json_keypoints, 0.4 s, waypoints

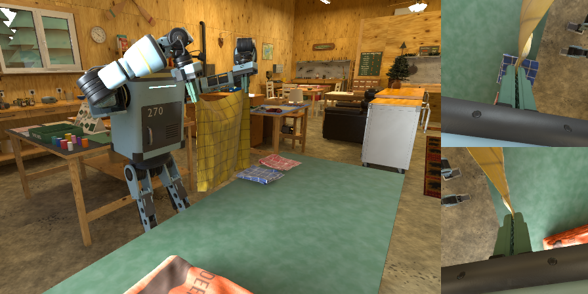R 471 -164 1269, 16 21 -96, 99 0 17, 2. L 472 175 1273, 17 -21 -96, -98 1 -17, 2. Base. Camera 1142 -872 1374, -59 75 -29, 79 61 -2
{"right": {"points": [451.1, -189.6, 1384.6, 460.1, -164.5, 1267.1, 481.5, -164.5, 1270.8]}, "left": {"points": [451.9, 199.7, 1388.3, 461.2, 175.2, 1270.7, 482.7, 175.0, 1274.5]}, "base": [0.0, 0.0, 0.000]}

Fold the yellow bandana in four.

{"right": {"points": [449.8, -189.6, 1384.5, 460.8, -164.7, 1267.2, 480.5, -164.5, 1270.8]}, "left": {"points": [450.5, 199.8, 1388.5, 461.9, 174.8, 1271.3, 481.8, 174.6, 1275.0]}, "base": [4.3, -31.4, 0.006]}
